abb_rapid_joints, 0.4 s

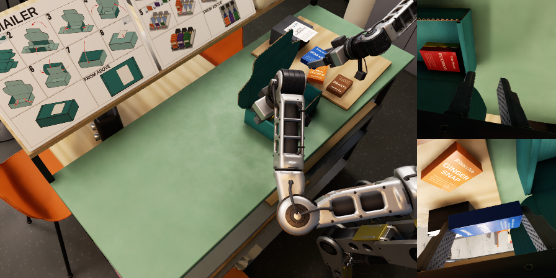R joints 109 37 -113 122 51 -76 100, 493 -131 127, 69 -7 -72, 10 99 0, 84. L joints 63 47 -43 109 71 -103 34, 481 214 151, 31 -14 -94, 27 96 -6, 30. Torso joints 384. Base. Camera 183 797 925, 38 -44 -81, -76 -65 0
T_ROB_R: MoveAbsJ [108.6,36.8,-112.6,122.3,51.4,-76.2,100.1], vmax, fine, tool0;
T_ROB_R: g_MoveTo 84.3;
T_ROB_L: MoveAbsJ [63.4,46.6,-43.1,109.1,70.8,-102.5,34.1], vmax, fine, tool0;
T_ROB_L: g_MoveTo 30.0;
Set_torso [384.1];
Set_base [0.0,0.0,0.0];

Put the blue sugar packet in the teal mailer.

T_ROB_R: MoveAbsJ [105.3,19.0,-108.3,111.9,53.9,-79.7,104.4], vmax, fine, tool0;
T_ROB_R: g_MoveTo 76.3;
Set_base [0.1,0.0,0.0];
